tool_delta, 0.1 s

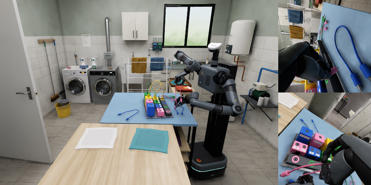R 367 446 1429, 0 100 -1, -97 0 25, 0, tips 17 36 109, 24 50 110, 6 45 64, -14 43 56. L 372 658 1445, -66 74 10, -4 10 -99, 0, tips 16 -38 125, 24 -48 124, 6 -51 127, -13 -48 121. Base. Camera 736, 0 34 94, 100 0 0

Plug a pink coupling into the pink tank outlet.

R500500500t501510495i499491494m500500500r500499500 Lt503475490i499511495m500510495r499499500 B500500500
